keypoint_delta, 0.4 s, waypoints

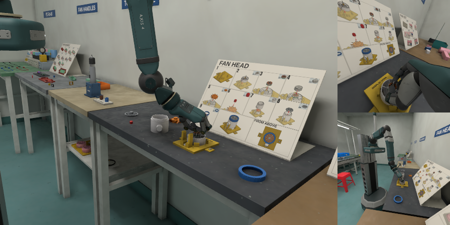R 107 300 817, 25 88 41, 86 0 -51, 5, tips 17 31 106, 18 60 108, 6 43 74. Base. Camera 343, 1 27 96, 100 -4 0

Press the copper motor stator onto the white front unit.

R506501503491507489484507496t501504499i500498499m500501500 B500500500
